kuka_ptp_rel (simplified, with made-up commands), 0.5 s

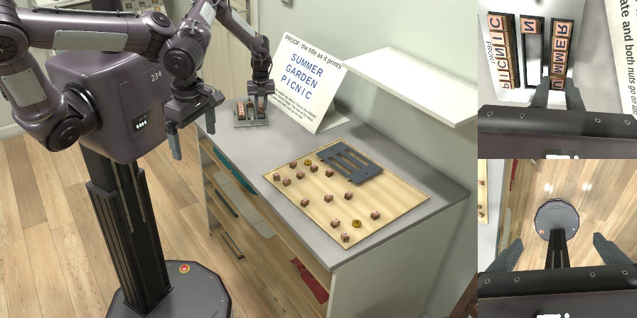R joints 160 21 -114 125 -51 55 -160, 306 -29 426, 0 0 -100, 0 -100 0, 110. L joints 67 120 -126 80 -36 20 5, 8 690 51, 0 0 -100, 78 63 0, 23. Torso joints 820. Base. Camera 887 -610 1004, -48 62 -62, 81 59 -4

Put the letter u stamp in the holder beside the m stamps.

R: PTP_REL {A1 -0.02, A2 -0.08, A3 0.03, A4 -0.06, A5 0.01, A6 0.01, A7 0.04}
L: PTP_REL {A1 2.06, A2 -1.86, A3 -3.85, A4 -1.99, A5 2.18, A6 0.35, A7 0.71}
L: GRIP(15.1)
